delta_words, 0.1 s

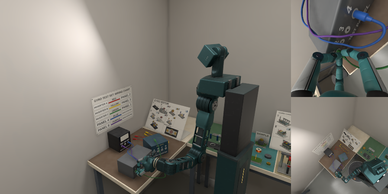R -80 801 943, -65 68 33, 47 71 -53, 3, tips 0 -2 144, 12 7 150, -12 7 150. Base. Camera 867, -1 31 95, 100 4 0

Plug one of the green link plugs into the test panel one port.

R right 8 up 8 near 5 open 2t500497500i502501499m499501499 B500500500
